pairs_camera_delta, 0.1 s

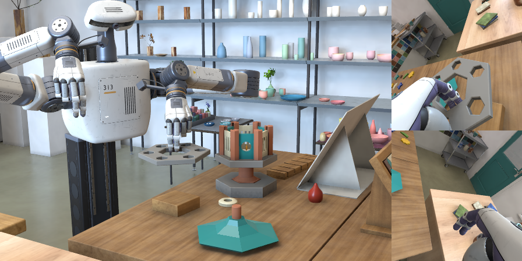R -309 -56 1393, 2 98 21, 29 20 -94, 67, tips 15 6 124, 24 88 125, 7 88 126, -10 41 66, -21 39 59. L -65 42 1558, 2 98 19, -9 -19 98, 41, tips 15 -19 124, 24 -75 126, 7 -75 125, -10 -42 56, -22 -41 51. Base. Camera 547, -2 -98 -21

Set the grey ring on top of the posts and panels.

R: position x=+0 y=+0 z=+0 rotation rx=+0.0 ry=+0.0 rz=+0.0 grip=+1 thumb thumb_x=+0 thumb_y=+0 thumb_z=+0 index index_x=+0 index_y=+0 index_z=+0 middle middle_x=+0 middle_y=+0 middle_z=+0 ring ring_x=+0 ring_y=+0 ring_z=+0 little little_x=+0 little_y=+0 little_z=+0 | L: position x=+38 y=-40 z=+25 rotation rx=-1.0 ry=+2.4 rz=+0.8 grip=-15 thumb thumb_x=+5 thumb_y=-44 thumb_z=-17 index index_x=-3 index_y=+24 index_z=-7 middle middle_x=-2 middle_y=+24 middle_z=-9 ring ring_x=+0 ring_y=+1 ring_z=+1 little little_x=+0 little_y=+0 little_z=+0 | base forward=+0 left=+0 turn_left=+0.0
